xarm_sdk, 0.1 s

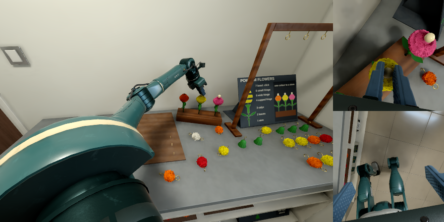R 388 -151 374, 0 0 -100, 0 -100 0, 110. L 647 508 193, 58 -10 -81, -16 -99 1, 15. Base. Head 55 32. Camera 81 73 497, 49 69 -54, 82 -58 0
right.set_servo_cartesian([388.1, -151.2, 374.2, 180.0, 0.0, 0.0])
right.set_gripper_position(850)
left.set_servo_cartesian([647.3, 508.0, 193.1, 179.3, -35.9, -9.1])
left.set_gripper_position(113)
base.move(0.0, 0.0, 0.0)
head.move(54.7, 32.4)

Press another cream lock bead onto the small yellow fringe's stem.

left.set_servo_cartesian([647.3, 508.0, 184.1, 179.3, -35.9, -9.0])
left.set_gripper_position(0)
base.move(0.1, 0.1, 0.0)
